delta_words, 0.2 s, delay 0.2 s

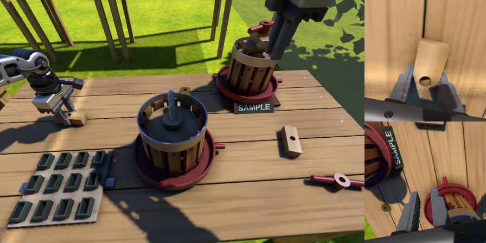R 194 177 351, 1 100 -1, 6 -1 -100, 18. L -389 444 405, 0 100 0, -9 0 -100, 36. Base. Head -3 49. Camera 465, 0 76 65, 100 0 0

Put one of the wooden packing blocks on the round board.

R right 0 L right 71 up 45 away 21 ccw 1 close 36 B500500500 E499500
